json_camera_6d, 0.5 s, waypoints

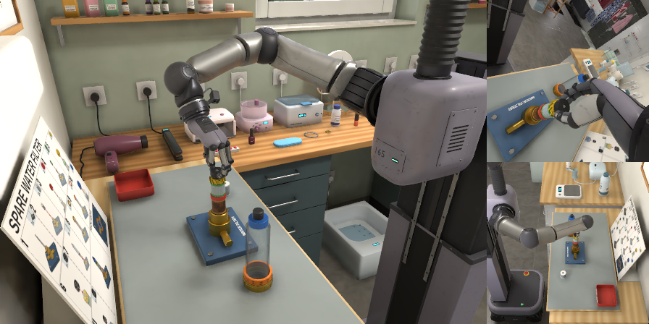R -56 15 739, 0 89 46, 65 35 -67, 21, tips 12 24 104, 20 57 105, 5 58 105, -8 36 47. Base. Camera 533, -1 -89 -45
{"arm": {"position": [-0.056, 0.015, 0.739], "rotation": [0.757, -0.300, 0.580, 0.653, 0.345, -0.674], "gripper": 0.021, "thumb": [0.012, 0.024, 0.104], "index": [0.020, 0.057, 0.105], "middle": [0.005, 0.058, 0.105], "ring": [-0.008, 0.036, 0.047]}, "base": [0.000, 0.000, 0.000]}

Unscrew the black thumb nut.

{"arm": {"position": [-0.056, 0.016, 0.738], "rotation": [-0.202, -0.440, 0.875, 0.979, -0.098, 0.177], "gripper": 0.006, "thumb": [0.012, 0.041, 0.098], "index": [0.019, 0.047, 0.103], "middle": [0.005, 0.048, 0.101], "ring": [-0.009, 0.036, 0.047]}, "base": [0.001, 0.000, 0.000]}
